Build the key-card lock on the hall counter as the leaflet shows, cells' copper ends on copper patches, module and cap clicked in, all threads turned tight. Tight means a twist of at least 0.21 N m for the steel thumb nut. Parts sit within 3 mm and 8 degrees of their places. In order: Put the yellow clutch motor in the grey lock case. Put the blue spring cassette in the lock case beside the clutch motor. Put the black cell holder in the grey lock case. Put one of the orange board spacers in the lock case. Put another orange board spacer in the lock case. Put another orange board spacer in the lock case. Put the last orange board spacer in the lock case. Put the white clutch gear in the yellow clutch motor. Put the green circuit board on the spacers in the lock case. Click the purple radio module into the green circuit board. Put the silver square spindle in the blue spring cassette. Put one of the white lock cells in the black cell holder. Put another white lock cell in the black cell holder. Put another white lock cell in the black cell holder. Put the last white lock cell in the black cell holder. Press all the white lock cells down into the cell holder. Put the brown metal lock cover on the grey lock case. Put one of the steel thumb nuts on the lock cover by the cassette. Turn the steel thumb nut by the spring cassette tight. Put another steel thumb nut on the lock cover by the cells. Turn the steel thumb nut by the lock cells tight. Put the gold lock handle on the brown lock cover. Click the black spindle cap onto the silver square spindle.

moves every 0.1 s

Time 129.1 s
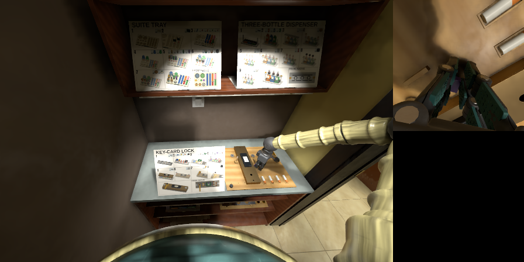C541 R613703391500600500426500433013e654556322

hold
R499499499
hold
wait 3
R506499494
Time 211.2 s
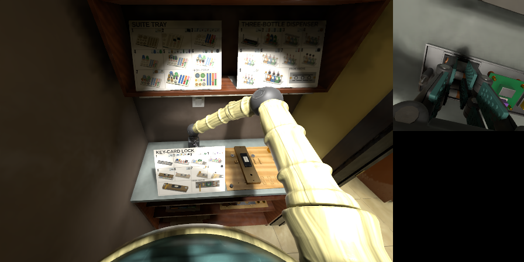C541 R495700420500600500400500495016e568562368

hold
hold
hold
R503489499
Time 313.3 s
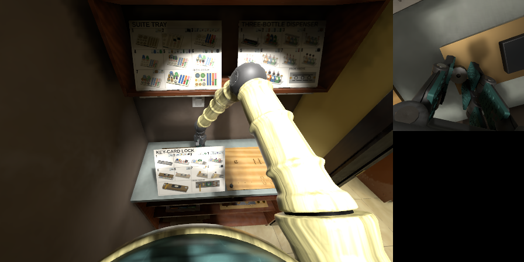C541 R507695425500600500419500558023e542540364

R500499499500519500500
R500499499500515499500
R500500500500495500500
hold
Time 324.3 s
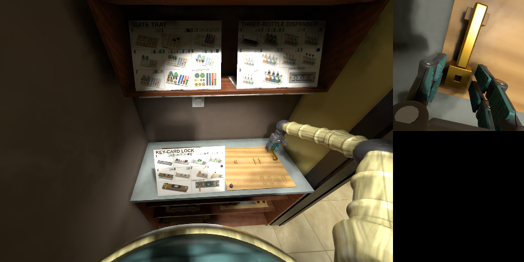C541 R651700431500600499400500495048e654589324

hold
hold
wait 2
R499498500
hold
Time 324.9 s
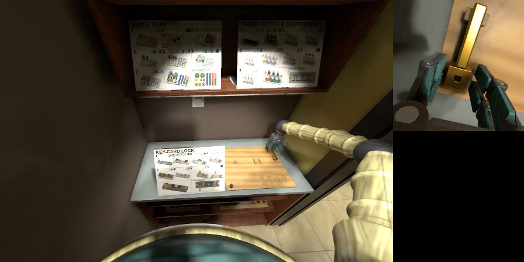C541 R651700431500600499400500495048e654589324

hold
hold
R500499499500500500476
hold
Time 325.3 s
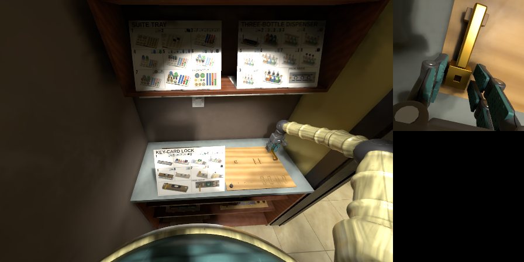C541 R651700431500600499400500495044e654589323

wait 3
R499499500
hold
hold
R499486500e504495495
R496473500e507490492
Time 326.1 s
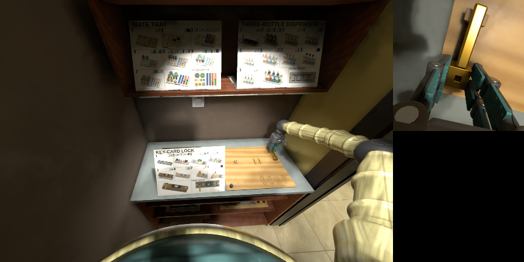C541 R651698431500600499400500495034e655588322

R482468500
R465472500
R453482502500500500500
R447492503e493495508
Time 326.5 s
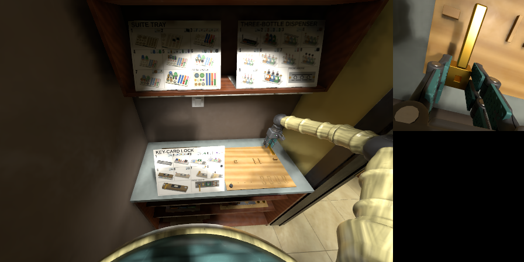C541 R638687432500600500400500495034e655581322

R445496503e490500512
R446496502e488497514
R447497501e487498515
R447497501e485498517
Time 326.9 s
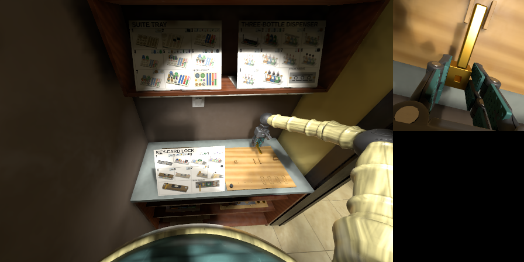C541 R615686433500600500400500495034e651581328

R446496502e484498517
R446496503e482496518
R445497502e480497519
R446495502e480498518
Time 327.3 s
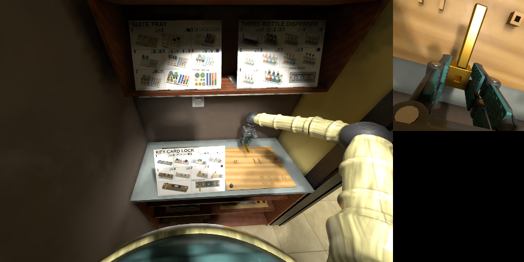C541 R591684434500600500400500495034e643579336

R447496501e479500518
R447497502e476499520
R446496502e475497520
R445496501e474499520
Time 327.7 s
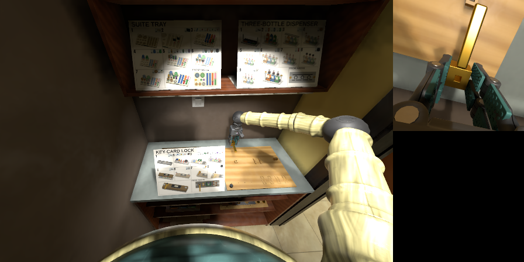C541 R568683434500600500400500495034e633578344

R446495499e473499520
R447496498e472499519
R446497498e472500519
R446497498e470501517
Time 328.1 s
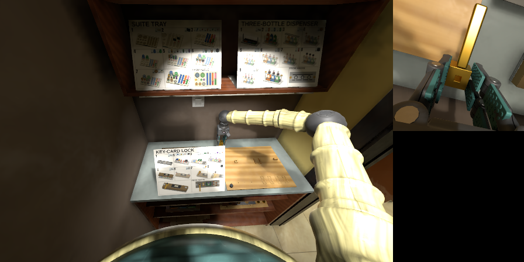C541 R544682434500600500400500495034e620578353

R446496497e469499517
R447496496e469500517
R447496496e467500515
R447497495e466500514
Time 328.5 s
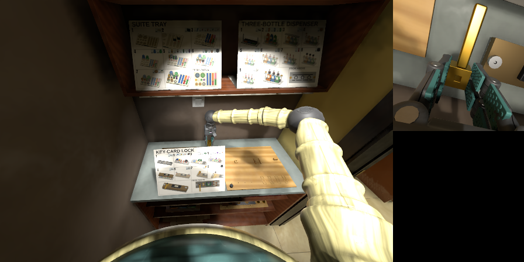C541 R521681432500600500400500495034e606578360

R447496495e465501514
R446496495e463502513
R446496496
R446496496
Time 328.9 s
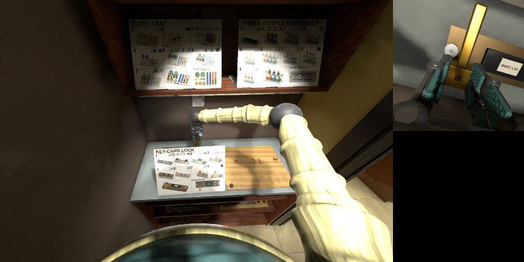C541 R498678430500600500400500495034e589577366

R447497496
R447497496
R447496496
R447496496
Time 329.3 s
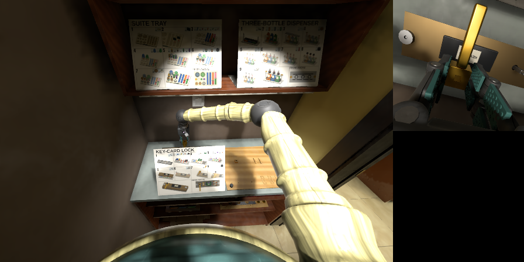C541 R474677429500600500400500495034e569576369

R447497495
R447496496
R448496496
R451498496
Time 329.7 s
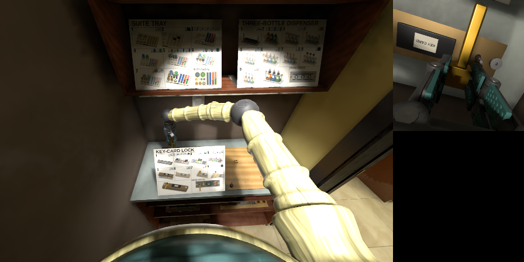C541 R451676427500600499400500495034e548576370

R464505497
R480512498
R493510499
R499503500e508525500
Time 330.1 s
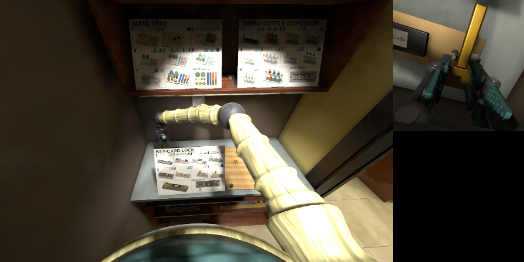C541 R441680426500600500400500495034e537579369

Re512523500
hold
hold
R504499493
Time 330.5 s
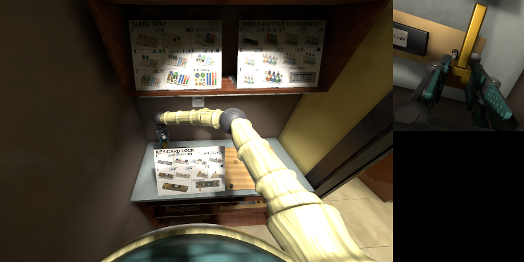C541 R441680426500600500400500495034e540586369

R509499488501501500500
R510500488
R508501490
R504501494
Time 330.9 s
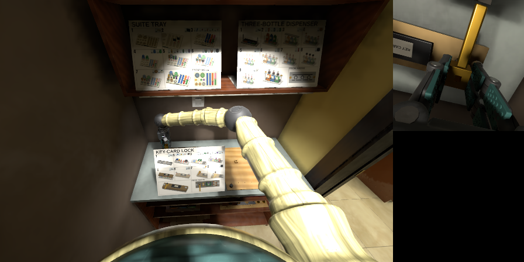C541 R444681421500600501400500496034e545583370

hold
hold
R500499499
hold
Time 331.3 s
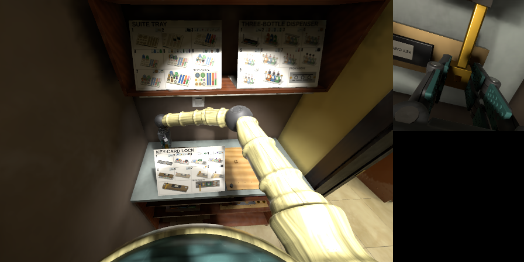C541 R444681421500600501400500496034e546583369

R500500500
R500501500
R500503500
R500504500
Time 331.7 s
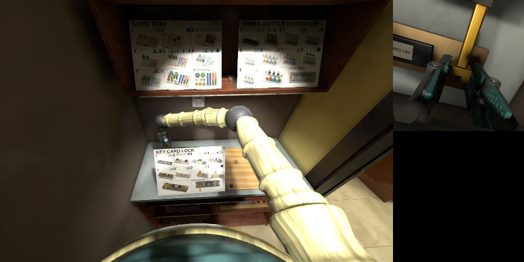C541 R445682421500600501400500496034e546583369

R500504499e500506500
R499505499
R500505500
R500504500
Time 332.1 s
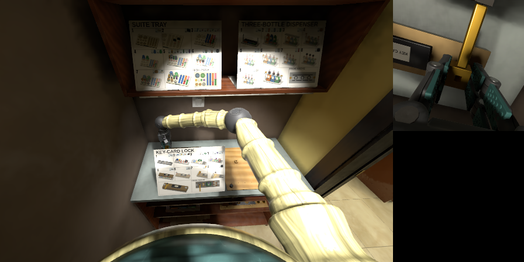C541 R444684421500600501400500496034e546586369

R500504500
R500505500
R500507500
R500500501
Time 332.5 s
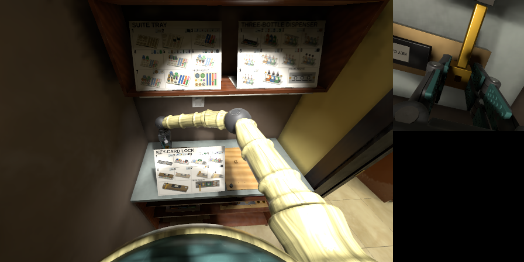C541 R444685421500600501400500496034e545586370

R500500500
hold
hold
hold
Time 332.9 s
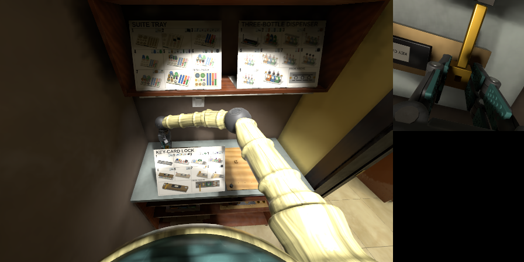C541 R444685421500600501400500496034e545586369

hold
hold
hold
R500499500501500500500
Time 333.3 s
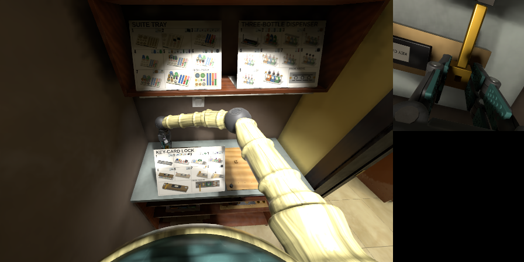C541 R444685421500600501400500496034e545585369

R500500500
R500502500501500500500
R500504499
R500507499
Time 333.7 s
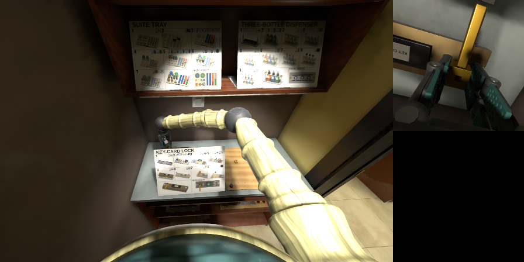C541 R444685421500600503400500496034e545585370

R500509500
R500500500
hold
hold
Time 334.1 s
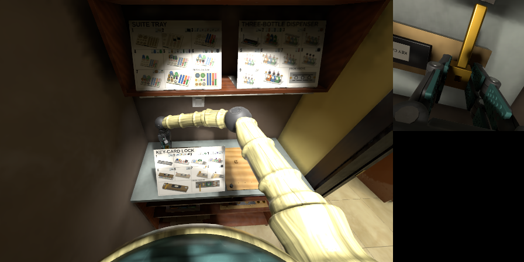C541 R444685421500600502400500496034e546584369

hold
hold
hold
hold
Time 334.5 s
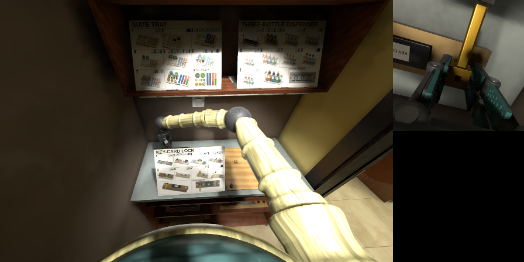C541 R444685421500600502400500496034e545584369

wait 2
R500502500501500500500
R500504500
R500506500
R500508500
